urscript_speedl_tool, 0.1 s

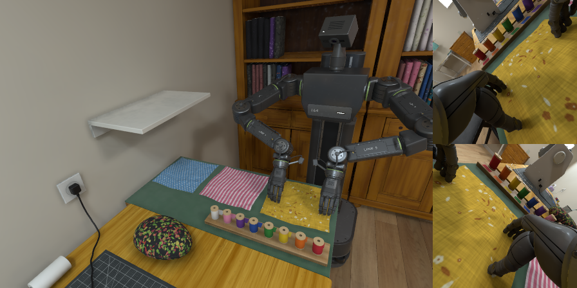R 211 661 786, 0 100 -1, -45 -1 -89, 65, tips 12 0 104, 17 78 106, 3 78 105, -10 78 102, -23 79 90. L 363 661 705, -1 100 0, 53 1 85, 65, tips 13 -1 105, 18 -78 105, 3 -79 105, -10 -78 102, -23 -80 90. Base. Camera 673, -4 45 89, 100 9 0

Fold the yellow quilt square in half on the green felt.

speedl(in_tool([0.000, -0.002, -0.006, 0.00, 0.00, 0.00]), a=5) # right
rq_move(103) # right
set_thumb([0.005, 0.067, -0.003]) # right
set_index([0.000, -0.032, 0.005]) # right
set_middle([0.001, -0.015, 0.001]) # right
set_ring([0.000, 0.000, 0.000]) # right
set_little([0.000, 0.000, 0.000]) # right
speedl(in_tool([0.000, 0.002, 0.005, 0.00, 0.00, 0.00]), a=5) # left
rq_move(123) # left
set_thumb([0.005, -0.075, -0.010]) # left
set_index([0.000, 0.040, -0.001]) # left
set_middle([0.000, 0.021, -0.004]) # left
set_ring([0.000, 0.000, 0.000]) # left
set_little([0.000, 0.000, 0.000]) # left
set_base([0.000, 0.000, 0.00])
